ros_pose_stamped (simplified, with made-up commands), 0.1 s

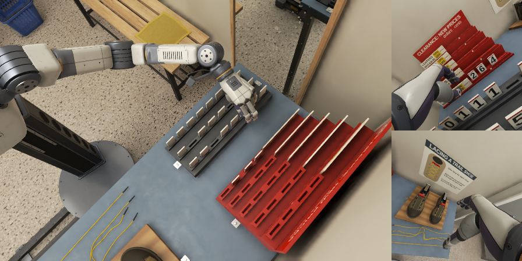R 498 6 506, 0 0 -100, 100 0 0, 96, tips 15 -12 123, 21 106 124, 4 106 125, -13 107 122, -28 104 102. L 413 695 117, 44 2 -90, -90 -4 -44, 17, tips 16 -43 122, 21 -75 125, 4 -75 126, -9 -33 67, -20 -33 62. Base. Camera 713 439 990, -37 10 -92, 55 82 -13
right_pose: {position: {x: 0.4975, y: 0.0063, z: 0.5063}, orientation: {x: -0.707, y: -0.707, z: 0.000, w: 0.001}}
right_gripper: {position: 0.0960}
right_thumb: {thumb_x: 0.0149, thumb_y: -0.0120, thumb_z: 0.1231}
right_index: {index_x: 0.0211, index_y: 0.1056, index_z: 0.1242}
right_middle: {middle_x: 0.0039, middle_y: 0.1063, middle_z: 0.1253}
right_ring: {ring_x: -0.0125, ring_y: 0.1067, ring_z: 0.1216}
right_little: {little_x: -0.0281, little_y: 0.1044, little_z: 0.1022}
left_pose: {position: {x: 0.4133, y: 0.6952, z: 0.1166}, orientation: {x: -0.704, y: 0.673, z: -0.155, w: 0.165}}
left_gripper: {position: 0.0168}
left_thumb: {thumb_x: 0.0159, thumb_y: -0.0435, thumb_z: 0.1224}
left_index: {index_x: 0.0210, index_y: -0.0750, index_z: 0.1251}
left_middle: {middle_x: 0.0036, middle_y: -0.0754, middle_z: 0.1256}
left_ring: {ring_x: -0.0093, ring_y: -0.0326, ring_z: 0.0669}
left_little: {little_x: -0.0198, little_y: -0.0335, little_z: 0.0625}
base: {forward: 0.0000, left: 0.0000, turn_left: 0.000}

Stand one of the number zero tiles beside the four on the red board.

right_pose: {position: {x: 0.4976, y: 0.0063, z: 0.5063}, orientation: {x: -0.707, y: -0.707, z: 0.000, w: 0.001}}
left_pose: {position: {x: 0.3801, y: 0.7362, z: 0.1125}, orientation: {x: -0.705, y: 0.674, z: -0.149, w: 0.161}}
left_gripper: {position: 0.0169}
left_thumb: {thumb_x: 0.0161, thumb_y: -0.0430, thumb_z: 0.1226}
left_middle: {middle_x: 0.0036, middle_y: -0.0752, middle_z: 0.1264}
left_ring: {ring_x: -0.0096, ring_y: -0.0326, ring_z: 0.0671}
left_little: {little_x: -0.0185, little_y: -0.0341, little_z: 0.0627}
base: {forward: 0.0000, left: -0.0001, turn_left: 0.000}
